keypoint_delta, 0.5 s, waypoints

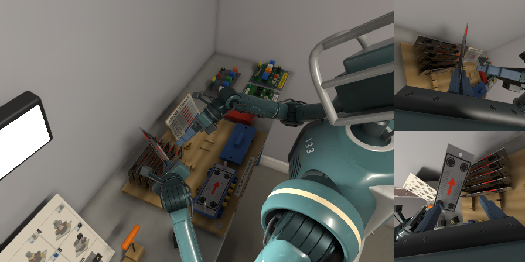R -28 731 684, -70 64 -32, 20 60 77, 91. L -74 747 588, -16 45 88, 70 -57 43, 3. Base. Camera 946, 2 71 71, 100 -2 0

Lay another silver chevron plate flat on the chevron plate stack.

R468494460457486560515508510 L518492501463504490477503489 B500500500
